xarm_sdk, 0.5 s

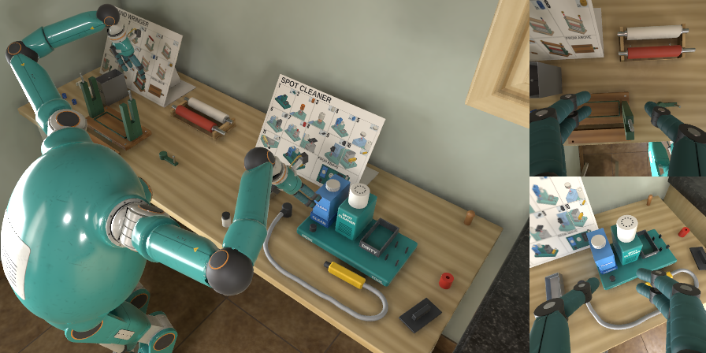R 490 -364 251, 64 -7 -77, -12 -99 0, 51, tips 0 -35 145, 12 34 146, -12 34 146. L 414 464 262, 23 4 -97, 11 -99 -1, 75, tips 0 46 145, 12 -46 147, -12 -45 147. Base. Camera -202 -1037 1219, 46 56 -69, 78 -63 0
right.set_servo_cartesian([490.5, -363.8, 250.9, -179.9, -39.9, -6.8])
right.set_gripper_position(345)
right.move_thumb(0.0, -34.5, 145.5)
right.move_index(11.5, 33.8, 146.3)
right.move_middle(-11.5, 33.7, 146.2)
left.set_servo_cartesian([414.4, 463.5, 262.5, -179.3, -13.6, 6.3])
left.set_gripper_position(505)
left.move_thumb(0.0, 46.5, 145.2)
left.move_index(11.5, -45.6, 146.7)
left.move_middle(-11.5, -45.4, 146.7)
base.move(0.0, 0.0, 0.0)

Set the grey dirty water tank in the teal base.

right.set_servo_cartesian([490.6, -364.0, 250.8, -180.0, -39.9, -6.8])
right.set_gripper_position(350)
right.move_thumb(0.0, -34.8, 145.5)
right.move_index(11.5, 34.1, 146.3)
right.move_middle(-11.5, 33.9, 146.2)
left.set_servo_cartesian([403.5, 585.7, 247.4, -179.4, -13.5, 6.7])
left.set_gripper_position(513)
left.move_thumb(0.0, 46.7, 145.1)
left.move_index(11.5, -46.5, 146.5)
left.move_middle(-11.5, -45.7, 146.6)
base.move(0.1, -0.2, 0.0)
